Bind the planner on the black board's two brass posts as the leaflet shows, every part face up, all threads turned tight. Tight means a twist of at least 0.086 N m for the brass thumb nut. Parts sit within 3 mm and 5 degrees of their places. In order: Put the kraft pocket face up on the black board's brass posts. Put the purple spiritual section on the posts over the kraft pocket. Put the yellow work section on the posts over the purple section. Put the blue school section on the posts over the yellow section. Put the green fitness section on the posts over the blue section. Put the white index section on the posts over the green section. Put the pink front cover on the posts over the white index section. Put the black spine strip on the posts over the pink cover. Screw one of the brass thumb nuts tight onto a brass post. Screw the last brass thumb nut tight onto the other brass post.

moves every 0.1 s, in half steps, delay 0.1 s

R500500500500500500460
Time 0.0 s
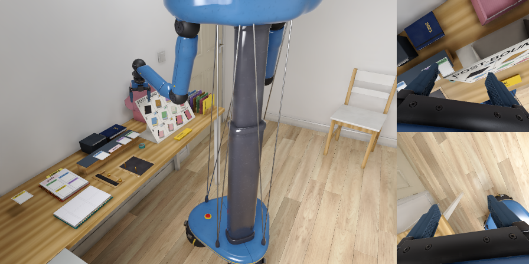C531 R598677713502598521565514426094e590635623 L400667629485598513593509535094e467638574

R500500500501504502460 L500494500
R500498500500512506460 L500486500
R502498499498526511500 L498480501503500503500
R504496500498540516460 L498478501508500510500
R505496502498552522460 L496460501513500517500
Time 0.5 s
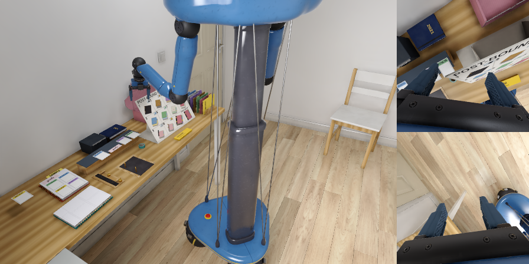C531 R598677713499598520553518417058e590635623 L400664629483597515593511535094e467638574

R507496502497560527466 L495430504520500524500
R507494502496566527500 L495424504520500524500
R509492501494568528500 L497442503515500518500
R507492502492568529500 L499468503508500510500
R505492502490566530500 L496488501
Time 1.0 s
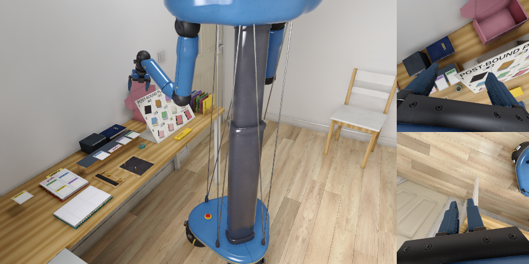C531 R600676714485597521491520402020e593634625 L399648630466589529590522537094e471639570

R506490504488566530500
R508488503488566530500
R510488503485566529500
R510486503484566530500
R510486503482566532500
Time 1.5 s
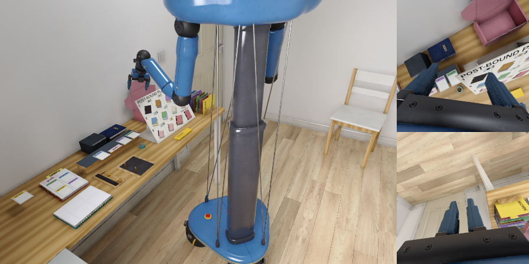C531 R602673715472593523431497427020e597633626 L399648630465589530590523537094e471639570

R509486501482564532500
R511484502480564531500
R511482502478564532500
R511482502476562533500
R514482503474560533500
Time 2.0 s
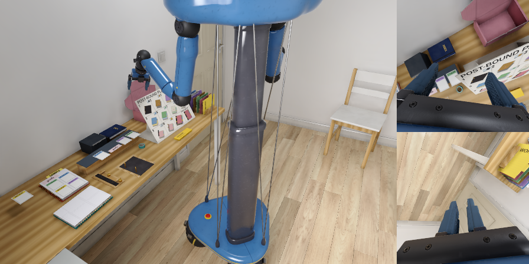C531 R605668716459587527409462483020e600632626 L399648630465589530590523537094e471639570

R514480503474560533500
R513478501473560536500
R515478499471558537500
R517478500471556537500
R515476501469556537500
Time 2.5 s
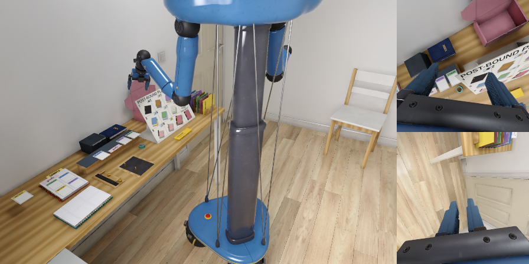C531 R609663716447579532435438544020e605631627 L399648630465589530590523537094e471639570

R515474501467556538500
R519474499466554539500
R519474499466552539500
R519472499464550541500
R520472497463548542500
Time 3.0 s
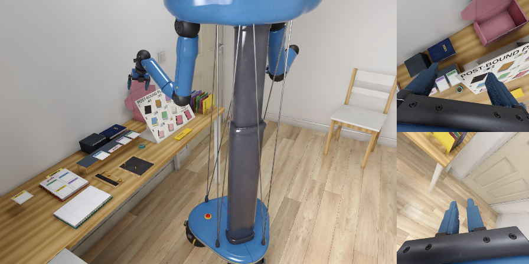C531 R613656716438568538492446584020e609631627 L399648630465589530590523537094e471639570

R522472496463548542500
R522470496463546542500
R520472497464540540500
R518474497469536536500
R514480497477528528500
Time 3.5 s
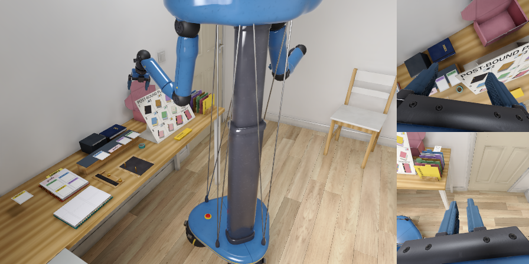C531 R619648715431557544544485589020e613629626 L399648630465589530590523537094e471639570

R509488496484518519500
R504494499491508510500
hold
hold
R500500500
B500499501
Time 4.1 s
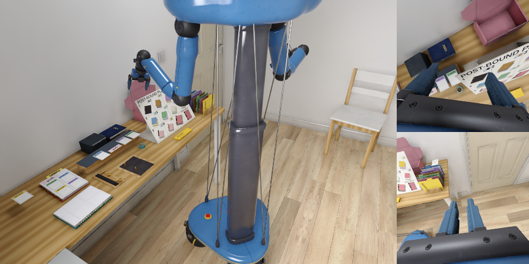C531 R621646715429553546555500584020e614629626 L399648630465589530590523537094e471639570

B499497504
B498494508
B497491512
B496487515
B494484519
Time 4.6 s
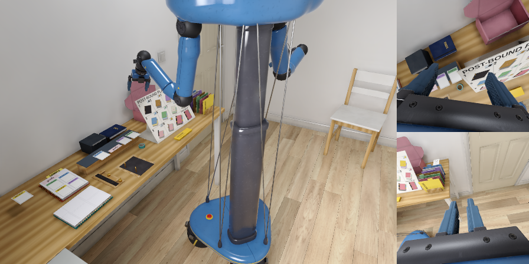C531 R619645717428553544552500585020e615629627 L400648626465589528589523540094e473639569

B493481523
B493479526
L502498499 B493476530
B492474533
B491471536
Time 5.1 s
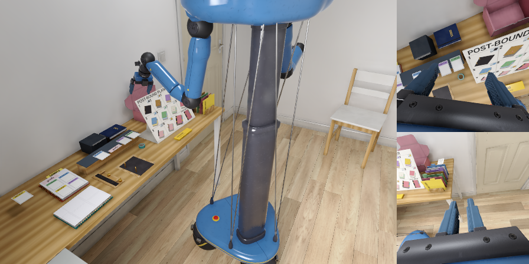C531 R615645724424553537544500590020e620629634 L406648611462589525584523549094e484639562

B490468539
B489465543
L504498500501500502500 B489464546
B488462548
L500500500 B488460550
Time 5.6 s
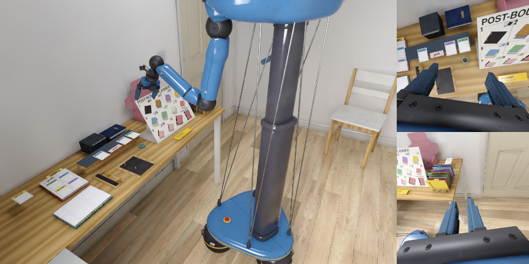C531 R607645734419553524528500596020e626629646 L419648589458589519575523562094e503639554

B487457552
B487456554
B487455556
B487453558
B486452559
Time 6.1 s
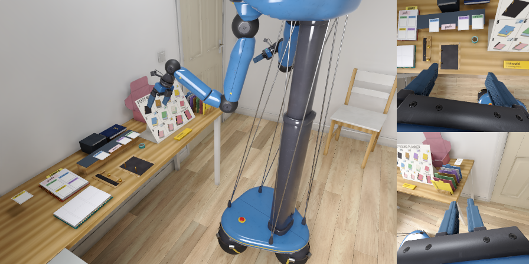C531 R594645746416553507508500600020e630629662 L440648564455589509561523576094e529639547

B485451560
B485451561
B486450562
B486450562
B485449563
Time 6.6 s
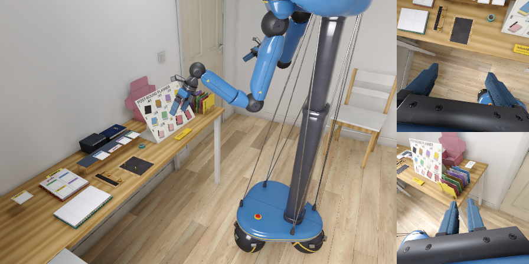C531 R576645755416553487484500599020e631629682 L469648542454589498541523588094e560639547

B485449563
B486450562
B486450561
B485451561
B485452560
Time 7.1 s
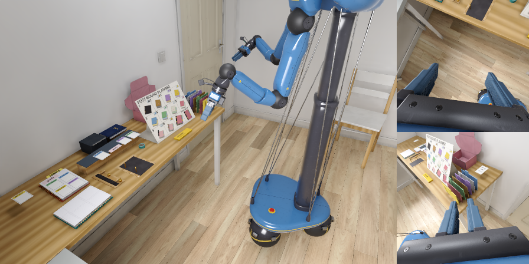C531 R557645760422553467461500592020e628629703 L504648528455589487519523596094e591639554

B486453559
B487453557
B487455556
B487457554
B487458552
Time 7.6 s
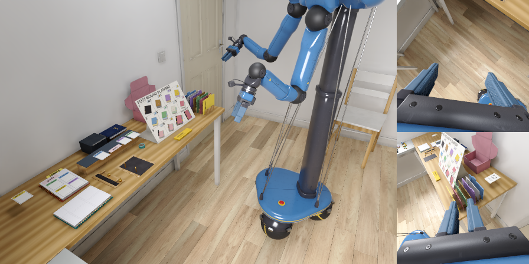C531 R538646760431553450441500581020e620629720 L538648522459589478497523597094e618639567

B488460549
B489462547
B489465544
B489467542
B490469539
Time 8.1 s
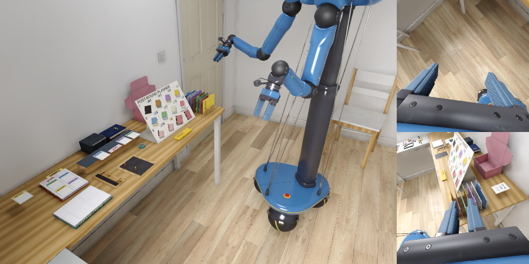C531 R523646757442553438427500569020e610629733 L567648523464589471479523595094e637639582

B491471536
B492474532
B493477528
B493480525
B494483522
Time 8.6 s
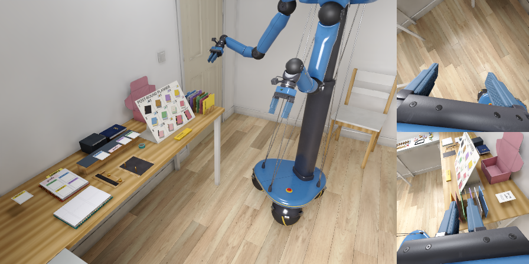C531 R513646753450553431419500559020e602629741 L586648527468589466467523592094e649639595

B495485519
B496488515
B497492510
B498495506
hold
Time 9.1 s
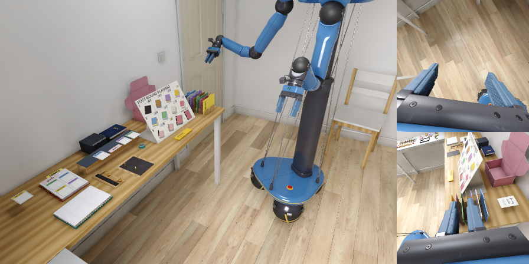C531 R508646751454553429416500554020e598629745 L595648529470589464462523589094e654639602

hold
hold
hold
hold
hold
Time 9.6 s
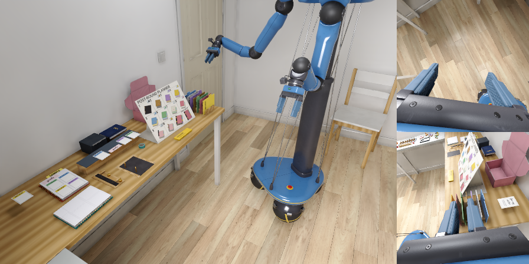C531 R508645750454553429416500554020e598629745 L595648529470589465462523589094e655639603

hold
R500504500 L500504500
R500512500e500514500 L500514500e500514500
R500524500e500526500 L500524500e499526498
R500532500e500536500 L500532500e499536498
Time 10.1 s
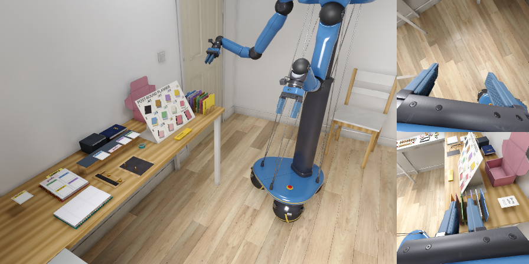C531 R508648751454553429416500554020e598630745 L595650529471589464462523589094e655640603

R500540500e500540500 L500540500e500540500
R500550500e502542499 L500550500e503542503
R500548500e502540499 L500548500e503540503
R500542500e500540500 L502542499e501540502
R502540499e500540500 L502542499e501540502
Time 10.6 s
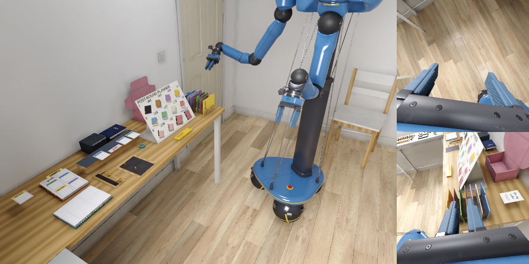C531 R508660751454553429416500554020e598641745 L595662529471589464462523589094e655651603

R502538499e500540500 L500538500e500540500
R500538500e500540500 L500538500e500540500
R500536500e500540500 L500538500e499540498
R500538500e500540500 L500538500e500540500
R500540500e500540500 L500540500e500540500
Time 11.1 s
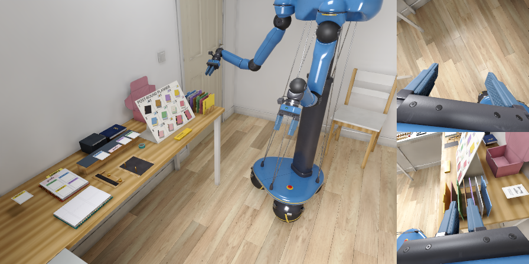C531 R508671750454553429416500554020e598652745 L595674529471589464462523589094e655662603

R500538500e500540500 L500538500e500540500
R500538500e500540500 L501538502e500540500
R500538500e500540500 L500538500e500540500
R500540500e500540500 L500540500e500540500
R500538500e500540500 L502538499e500540500
